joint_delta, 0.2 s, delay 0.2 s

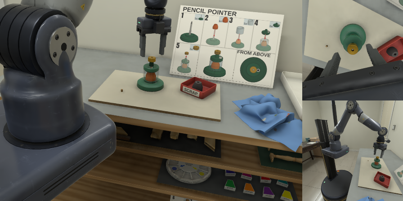R joints -10 49 73 0 58 128, 573 92 143, -1 0 -100, 88 -47 -1, 66. Torso joints 503. Base. Camera -215 -417 451, 74 47 -47, 56 -83 5

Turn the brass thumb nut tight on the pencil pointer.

R500427543499530500538 B500500500
